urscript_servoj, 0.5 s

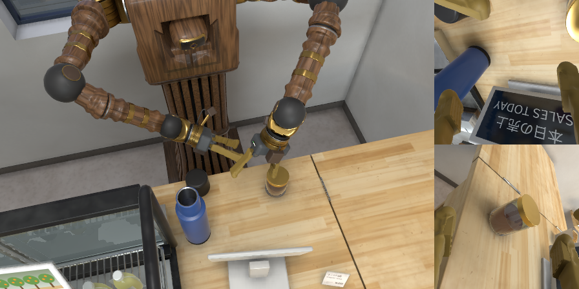R joints 100 19 46 108 134 -26 -77, 468 73 1027, 36 85 -39, 81 -8 59, 100. L joints 118 20 44 78 -36 -44 29, 587 93 1101, 14 -40 -91, 2 92 -40, 100. Torso joints 513. Camera 1010 -47 1929, -54 6 -84, 20 98 -5
servoj([1.7430, 0.3272, 0.7976, 1.8840, 2.3342, -0.4509, -1.3392]) # right
rq_move(0) # right
servoj([2.0617, 0.3533, 0.7690, 1.3637, -0.6291, -0.7715, 0.5017]) # left
rq_move(0) # left
set_torso([0.513])

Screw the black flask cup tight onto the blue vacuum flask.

servoj([1.8030, 0.4525, 1.0596, 1.7711, 1.9830, 0.4599, -1.5306]) # right
servoj([1.8680, 0.4909, 0.9174, 1.4354, -0.2534, -0.4120, 0.8992]) # left
